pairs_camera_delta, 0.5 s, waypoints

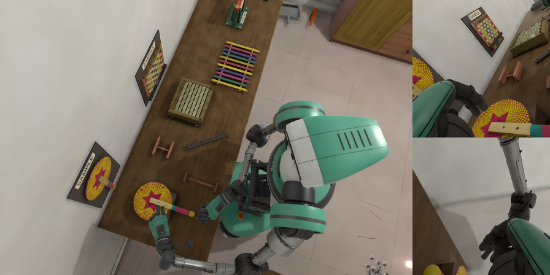R -28 346 1227, -77 20 61, -32 70 -64, 28, tips 15 17 124, 15 77 125, 7 44 74, -10 40 63, -22 40 58. L -196 351 1205, -17 -7 98, 25 96 11, 45, tips 15 -17 124, 24 -76 125, 6 -77 125, -10 -40 66, -21 -39 59. Base. Camera 1413, 5 -34 -94

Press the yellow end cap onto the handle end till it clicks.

R: position x=+5 y=-6 z=-17 rotation rx=+0.1 ry=+0.0 rz=+0.1 grip=+1 thumb thumb_x=+0 thumb_y=+0 thumb_z=+0 index index_x=+0 index_y=+0 index_z=+0 middle middle_x=+0 middle_y=+0 middle_z=+0 ring ring_x=+0 ring_y=+0 ring_z=+3 little little_x=+1 little_y=-1 little_z=+2 | L: position x=+0 y=+0 z=+0 grip=+1 thumb thumb_x=+0 thumb_y=+0 thumb_z=+0 index index_x=+0 index_y=+0 index_z=+0 middle middle_x=+0 middle_y=+0 middle_z=+0 ring ring_x=+0 ring_y=+0 ring_z=+0 little little_x=+0 little_y=+1 little_z=+0 | base forward=+0 left=+0 turn_left=+0.0
